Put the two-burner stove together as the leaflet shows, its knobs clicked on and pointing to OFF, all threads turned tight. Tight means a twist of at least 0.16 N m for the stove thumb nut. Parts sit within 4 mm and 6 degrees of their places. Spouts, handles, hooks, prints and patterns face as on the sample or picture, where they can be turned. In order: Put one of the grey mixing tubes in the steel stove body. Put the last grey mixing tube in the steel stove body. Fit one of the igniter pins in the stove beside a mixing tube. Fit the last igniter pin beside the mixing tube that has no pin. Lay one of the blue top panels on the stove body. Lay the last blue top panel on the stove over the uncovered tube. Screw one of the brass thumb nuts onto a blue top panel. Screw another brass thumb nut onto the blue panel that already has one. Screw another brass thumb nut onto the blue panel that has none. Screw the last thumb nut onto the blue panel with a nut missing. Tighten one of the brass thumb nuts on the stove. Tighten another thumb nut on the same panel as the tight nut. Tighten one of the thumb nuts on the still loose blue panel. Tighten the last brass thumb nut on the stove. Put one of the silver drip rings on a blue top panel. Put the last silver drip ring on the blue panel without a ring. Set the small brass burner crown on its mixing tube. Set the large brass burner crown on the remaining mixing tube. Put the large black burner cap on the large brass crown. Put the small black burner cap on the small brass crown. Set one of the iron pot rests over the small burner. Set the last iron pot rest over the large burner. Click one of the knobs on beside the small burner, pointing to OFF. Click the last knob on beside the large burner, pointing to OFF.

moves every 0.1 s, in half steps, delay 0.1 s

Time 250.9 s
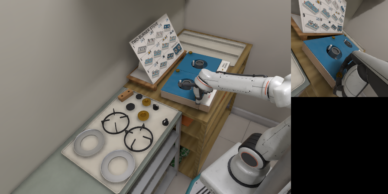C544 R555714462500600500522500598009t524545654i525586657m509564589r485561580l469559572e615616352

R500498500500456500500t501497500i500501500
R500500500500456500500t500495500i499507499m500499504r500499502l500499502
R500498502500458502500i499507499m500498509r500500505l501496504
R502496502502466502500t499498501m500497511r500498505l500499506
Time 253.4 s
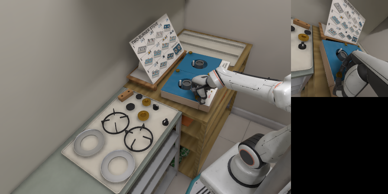C544 R555714462500600501476500597010t524544654i525588656m509562604r486557593l470555584e615618344

R498498500500550500500t503522490i504481490m500500495r500500496l501501496
R498498502500558498500i504480491m500500496r500501496
R500496502500564498500m500500496r500501496l501501497
R498498502500574498500m500500496r500501496l500501497
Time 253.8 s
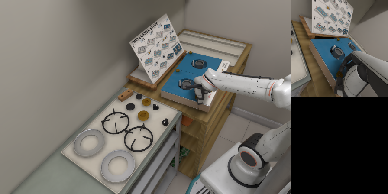C544 R555714462500600500506500600005t522548653i527586655m509562598r486557587l470556579e616617350

R498498500500580498500m500500496r500501496l500501497
R498498500500576498500t506520491i501483491m500500496r500501496l500501497
R500500502498570498500t507519491i501484491m500501497l500501497
R500498502498562500500t508517492i502485492m500502498r499502498l500501498
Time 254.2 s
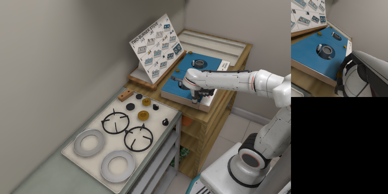C544 R555714461500600501563499578005t520548653i527586656m509562592r486559582l469558574e607613364

R500498500498556500500i502486493m500502498l500501499
R500498500498550498500t509517493i502487493r499502499
R500498500498542498500t509516493
R502498500500522500500i502488494
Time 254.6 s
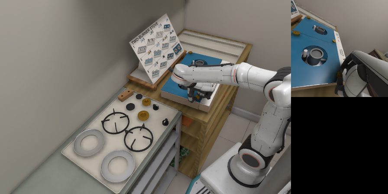C544 R555714461500600501589500545006t520548654i525586656m509564589r486560580l469559572e597613374

R502498500500508500500
hold
Rt510515493
hold
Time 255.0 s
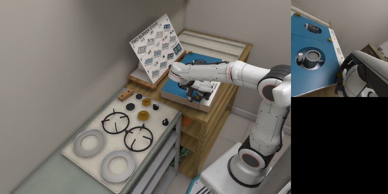C544 R554714461500600501593499536006t520548654i526586656m509564589r485561580l469559572e595613376

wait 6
Rt506508497i501494497
Rt499500500i500499500
Rt500499500i500501500
R502498500t501499500i500502500
Rt502498500i500502500
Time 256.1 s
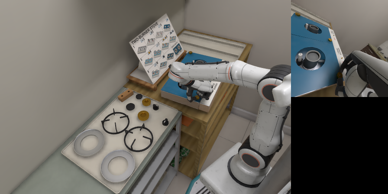C544 R555714461500600500593499536009t518545654i526587656m509564589r485561580l469559572e594613376

Rt502498500i500503500
Rt503494501i499506500m500499506r500499502l501498504
Rt504494500m500499508r500497509l500498504
Rt503496500i499503500m500499508r500499507l501497508
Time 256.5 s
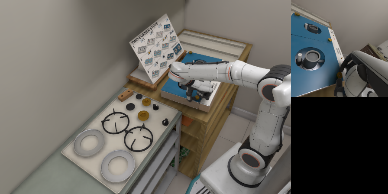C544 R555714461501600501593499536015t521541654i525592656m509563592r486560581l469558574e594613376

Rt502499500m500500508r500499504l501499505
Rm500499508r500500503l501500504
Rr500500503l501500502
Rm500500503r500500503l500500502
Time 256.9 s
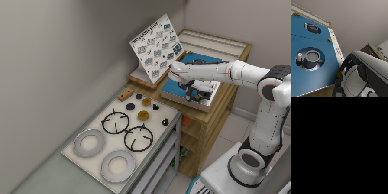C544 R555714461501600501593499535018t524539654i525594656m509562603r486558589l469557581e594613376

Rr500500503l500500502
R502490500l500500502
R502474500r500499502
R483466493500488500500l501499501
R453472481500470500500r500499501l501499501
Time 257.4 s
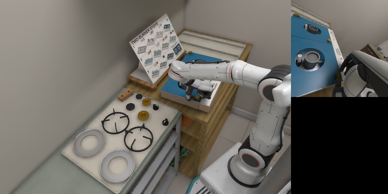C544 R555712461501600501593499536018t524539654i525594656m509562605r486558592l469556584e595613376

R430484473500454500500
R418494467500446500500
R412500466500442500500
R410502466500442502500
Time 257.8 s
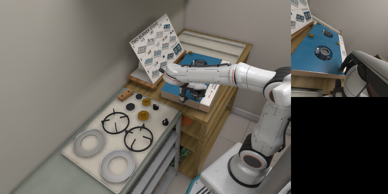C544 R541707456501600501578499562018t524539654i525594656m509562605r486557593l470555585e597613373

R412504466500442502500
R412504466498440502500
R410506466498440502500
R410506466500442504500
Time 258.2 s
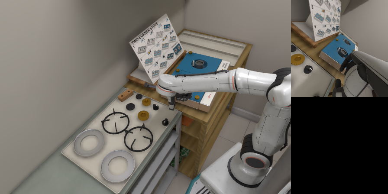C544 R521708449502600501544498590018t524539654i525594656m509562605r486557593l470555585e598613372

R412506466500442504500
R412504466498442504500
R412504466498442504500
R412504466498442504500
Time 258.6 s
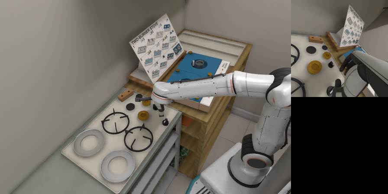C544 R501710441502600502501498600018t524539654i525594656m509562605r486557593l470555585e596613372

R412506466498440504500
R412504468498442504500
R412504466498442504500
R412504468498442506500
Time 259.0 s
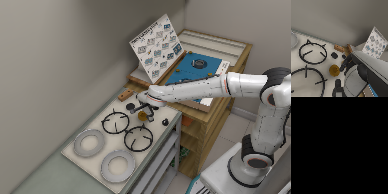C544 R481711433502600501457500590018t524539654i525594656m509562605r486557593l470555585e591614373

R412506468498442506500
R412504468498442504500
R414504468498444504500
R418504471498446506500
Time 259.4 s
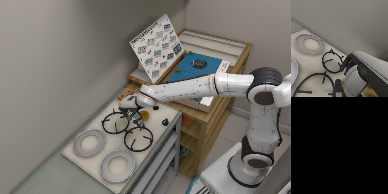C544 R461713426502600502423500564018t524539654i525594656m509562605r486557593l470555585e582615376

R422504473498448506500
R424502473498450504500
R422502473496450504500
R420504471496448504500
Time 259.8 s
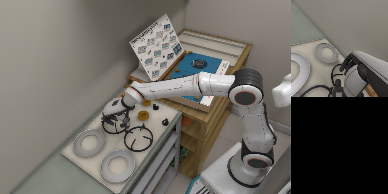C544 R443714419501600503404500528018t524539654i525594656m509562605r486557593l470555585e570619381

R414506470496444504500
R412508468496442504500
R412508468496442504500
R420510471496448502500
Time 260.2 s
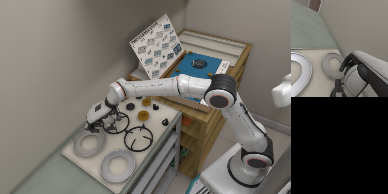C544 R425716412501600502401501486018t524539654i525594656m509562605r486557593l470555585e552629387

R428512475496456502500
R447516482496466504500
R467518488496478504500
R483512493498488502500
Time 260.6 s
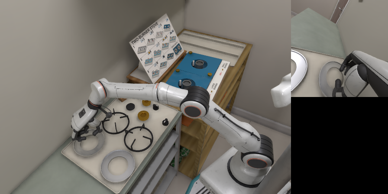C544 R410718407500600501410501456018t524539654i525594656m509562605r486557593l470555585e534647393

hold
R502500500
hold
hold
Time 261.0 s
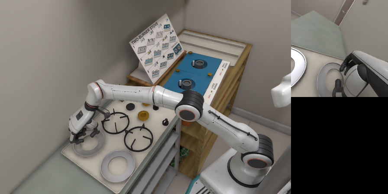C544 R407720405500600501414500449018t524539654i525594656m509562605r486557593l470555585e531652394

Rt500497504i499507503m500500503r500500501
R502496500t500476516i498529507m498510518r500500508l500500503
Rt499446517i501554505m496547550r497523547l500503530
Rt498423496i505568494m497595546r494576563l494540561
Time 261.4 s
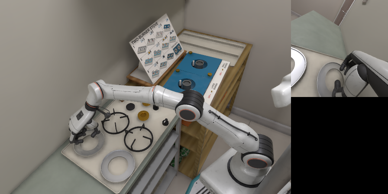C544 R407721406499600500414500449032t524532662i523605660m508564611r486557596l470555586e531652394

Rt496437480i503556485m499608518r494612540l485598546
Rt498464478i505534486r500600500l487612502
Rt500488488i503514492l490578470
Rt501496495m500508496r502519490l501527479
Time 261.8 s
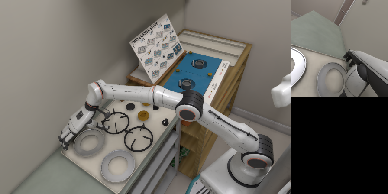C544 R407721406499600500414500449137t520451654i527680650m506677653r480665654l457648643e531652394

Rt500500498i501499501m500502500r500504499l503504495
R502506500t500507504i500493508m500495507r500495507l505491510
R502516500t500510510i500488512m500489512r500489512
R502522500t500512512i500488512m500488512r500488512l502491509
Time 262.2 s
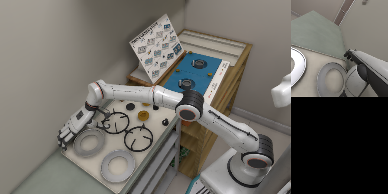C544 R406721406499600500414500449137t521449650i530682651m506683651r482682647l458672625e531652394

R502520500t500511509i500488511m500488511r500489510l501496504
R504518500t500505504i500495505m500494505r500494505l501497502
R504516500i500496503m500495503r500496503l500499501
R502508500
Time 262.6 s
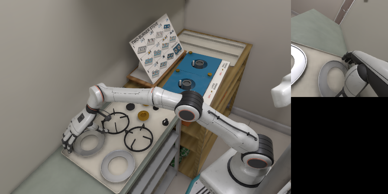C544 R407726406500600500414500449137t521463663i530667665m506668666r482668661l460664633e531653394

R502502500t500500499
Rt500501500
Rt500504501
Rt500502501i500497502m500499501r500496503l500496504
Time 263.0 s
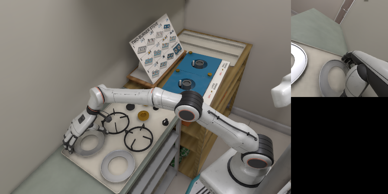C544 R406728406499600500414500449137t522464663i530666666m506666667r482666662l460663634e531653394

R502498500t500503502i500496503m500497503r500497503
R502500500t500507505i500491506m500492506r500492506l500492506
Rt500513508i500489507m500489508r500494504l500495504
Ri500495504m500495504r500493504l500495503
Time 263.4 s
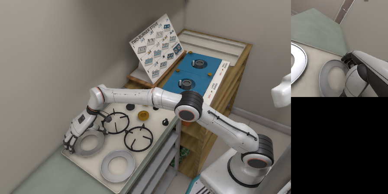C544 R406728406499600500414500449137t521467665i530663668m506664669r482663665l460658638e531653394

Rt500505503i500496503m500494503r500495503
Rt500499497i500497500m500499499r500495503l500498502
Rt500502498i500493501m500498499
Rt500508501i500493502m500497500
